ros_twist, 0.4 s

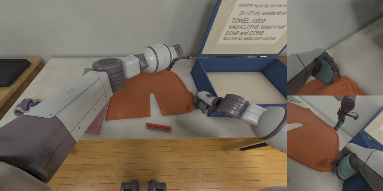R 537 -346 20, 5 -3 -100, 100 7 4, 0, tips 23 53 150, 30 71 154, 6 71 153. L 908 -213 20, 1 0 -100, -100 -8 -1, 0, tips 22 -54 150, 31 -70 154, 6 -70 153. Base. Head 0 54. Camera 192 0 622, 58 0 -81, 0 -100 0

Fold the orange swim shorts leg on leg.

right_twist: {linear: {x: 0.000, y: 0.001, z: 0.020}, angular: {x: -0.01, y: 0.01, z: 0.01}}
right_gripper: {position: 0.000}
right_thumb: {thumb_x: -0.001, thumb_y: 0.003, thumb_z: -0.001}
right_index: {index_x: 0.000, index_y: 0.000, index_z: 0.000}
right_middle: {middle_x: 0.000, middle_y: 0.000, middle_z: 0.000}
left_twist: {linear: {x: 0.001, y: 0.000, z: 0.012}, angular: {x: -0.01, y: 0.01, z: 0.00}}
left_gripper: {position: 0.000}
left_thumb: {thumb_x: 0.002, thumb_y: -0.003, thumb_z: -0.001}
left_index: {index_x: -0.001, index_y: 0.003, index_z: -0.001}
left_middle: {middle_x: 0.000, middle_y: 0.004, middle_z: -0.001}
cmd_vel: {linear: {x: 0.000, y: 0.000}, angular: {z: 0.000}}
head: {pan: 0.00, tilt: 0.00}
